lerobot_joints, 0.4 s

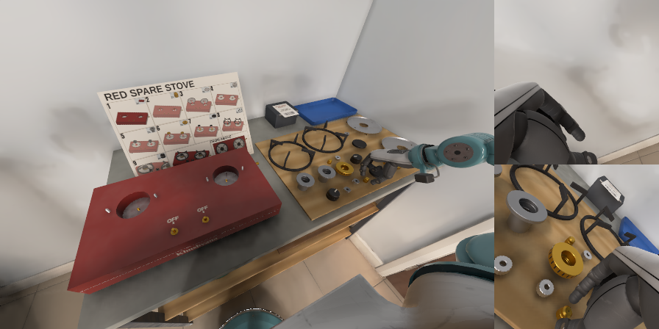R joints 59 118 -80 116 100 -20 -6, 348 -539 853, 0 0 -100, 100 1 0, 12, tips 15 28 124, 15 66 125, 6 43 74. L joints 56 51 5 94 40 -104 12, 544 514 1007, 0 0 -100, -95 -30 0, 9, tips 15 -30 124, 15 -63 126, 6 -44 74. Torso joints 218. Base. Head -23 46. Camera 181 -31 1273, 64 -27 -72, -39 -92 0
{"right_j1.pos": 59.5, "right_j2.pos": 118.3, "right_j3.pos": -79.9, "right_j4.pos": 116.4, "right_j5.pos": 100.4, "right_j6.pos": -19.7, "right_j7.pos": -6.3, "right_grip.pos": 12, "right_thumb_x.pos": 15.2, "right_thumb_y.pos": 27.8, "right_thumb_z.pos": 124.0, "right_index_x.pos": 15.4, "right_index_y.pos": 66.1, "right_index_z.pos": 125.4, "right_middle_x.pos": 6.1, "right_middle_y.pos": 43.5, "right_middle_z.pos": 74.3, "left_j1.pos": 56.0, "left_j2.pos": 50.7, "left_j3.pos": 4.5, "left_j4.pos": 94.1, "left_j5.pos": 39.9, "left_j6.pos": -104.1, "left_j7.pos": 11.8, "left_grip.pos": 9, "left_thumb_x.pos": 14.8, "left_thumb_y.pos": -29.8, "left_thumb_z.pos": 124.4, "left_index_x.pos": 15.3, "left_index_y.pos": -63.4, "left_index_z.pos": 125.6, "left_middle_x.pos": 6.2, "left_middle_y.pos": -43.7, "left_middle_z.pos": 74.4, "t1.pos": 218.2, "forward.pos": 0.0, "left.pos": 0.0, "turn_left.pos": 0.0, "pan.pos": -22.8, "tilt.pos": 45.8}

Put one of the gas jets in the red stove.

{"right_j1.pos": 58.5, "right_j2.pos": 117.3, "right_j3.pos": -80.8, "right_j4.pos": 116.0, "right_j5.pos": 98.7, "right_j6.pos": -17.8, "right_j7.pos": -5.1, "right_grip.pos": 13, "right_thumb_x.pos": 14.5, "right_thumb_y.pos": 27.4, "right_thumb_z.pos": 124.8, "right_index_x.pos": 14.7, "right_index_y.pos": 66.0, "right_index_z.pos": 125.6, "right_middle_x.pos": 6.0, "right_middle_y.pos": 43.6, "right_middle_z.pos": 74.8, "left_j1.pos": 56.0, "left_j2.pos": 50.7, "left_j3.pos": 4.5, "left_j4.pos": 94.1, "left_j5.pos": 39.9, "left_j6.pos": -104.1, "left_j7.pos": 11.8, "left_grip.pos": 10, "left_thumb_x.pos": 14.8, "left_thumb_y.pos": -29.2, "left_thumb_z.pos": 124.5, "left_index_x.pos": 14.8, "left_index_y.pos": -63.8, "left_index_z.pos": 125.8, "left_middle_x.pos": 6.2, "left_middle_y.pos": -43.6, "left_middle_z.pos": 74.4, "t1.pos": 218.2, "forward.pos": 0.0, "left.pos": -0.1, "turn_left.pos": 0.0, "pan.pos": -22.7, "tilt.pos": 45.8}
